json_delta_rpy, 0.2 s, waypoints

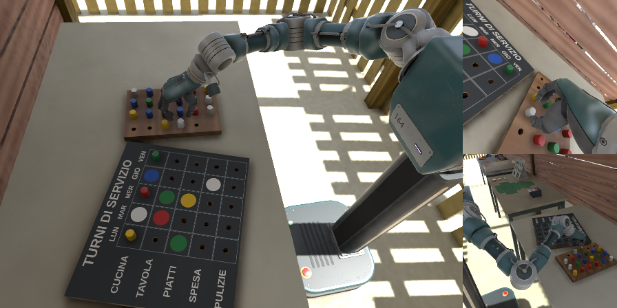R 575 -266 75, 0 1 -100, 100 -4 0, 34, tips 15 22 124, 24 72 125, 7 71 125, -10 40 66, -22 39 59. Base. Camera 574 315 715, -16 -55 -82, -98 18 7

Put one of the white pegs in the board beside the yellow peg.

{"arm": {"position": {"x": -0.9, "y": -1.1, "z": -1.8}, "rotation": {"roll": 0.0, "pitch": 0.1, "yaw": -0.5}, "thumb": {"thumb_x": 0.2, "thumb_y": -0.6, "thumb_z": 0.0}, "index": {"index_x": 0.0, "index_y": 0.1, "index_z": 0.0}, "middle": {"middle_x": 0.0, "middle_y": 0.1, "middle_z": 0.0}, "ring": {"ring_x": 0.0, "ring_y": 0.1, "ring_z": -0.2}, "little": {"little_x": 0.0, "little_y": 0.0, "little_z": -0.1}}}
